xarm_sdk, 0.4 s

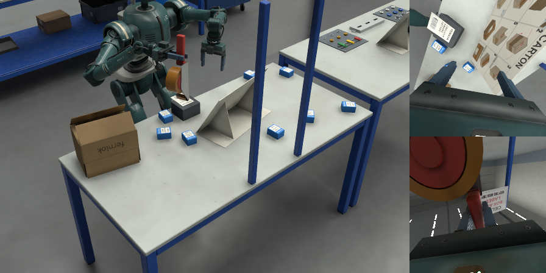R 629 -313 537, 96 27 1, -27 95 -14, 22. L 534 -21 341, 2 -8 -100, 96 27 0, 95. Base. Camera 1910 -1561 1468, -54 58 -60, 74 68 -1
right.set_servo_cartesian([629.1, -313.1, 537.3, -86.4, 81.9, -70.8])
right.set_gripper_position(168)
left.set_servo_cartesian([533.7, -20.7, 341.4, -179.8, 4.8, 105.4])
left.set_gripper_position(732)
base.move(0.0, 0.0, 0.0)

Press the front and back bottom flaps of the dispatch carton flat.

right.set_servo_cartesian([629.1, -313.8, 537.8, -85.9, 81.7, -70.3])
right.set_gripper_position(0)
left.set_servo_cartesian([533.6, -21.3, 341.3, -179.8, 4.8, 105.4])
base.move(2.2, -31.2, -6.2)
